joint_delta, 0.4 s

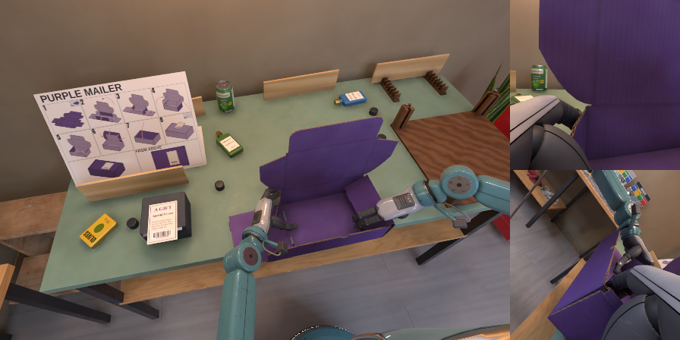R joints 35 45 -56 100 84 -48 -65, 407 -132 824, 16 14 -98, -2 99 14, 66, tips 15 18 124, 21 101 124, 5 97 125. L joints 4 13 -13 91 65 -26 -5, 487 97 825, 24 -75 -61, -96 -9 -27, 95, tips 21 4 124, 21 -107 124, 4 -105 125. Torso joints 349. Base. Camera 143 228 1517, 59 -8 -81, -18 -98 -4

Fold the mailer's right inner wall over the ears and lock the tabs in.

R498505505496512499486499t500497500i500495501m500500500 L502505494491515508479501t485501498i501496498m501500501 B500500500
